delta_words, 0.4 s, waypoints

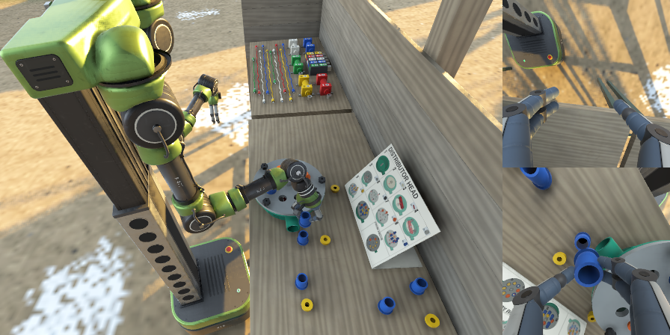R 148 905 595, -1 100 2, -81 -2 59, 29, tips 0 -22 143, 12 24 146, -12 25 146. L -248 850 1217, 0 100 0, -5 0 100, 79, tips 0 49 145, 12 -47 147, -12 -48 147. Base. Camera 1888, -5 72 69, 100 7 0

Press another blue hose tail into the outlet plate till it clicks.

R left 7 up 14 away 123 cw 7 close 15t500535480i500468486m500468486 L right 0 close 1t500499500i500500500m500500500 B500500500
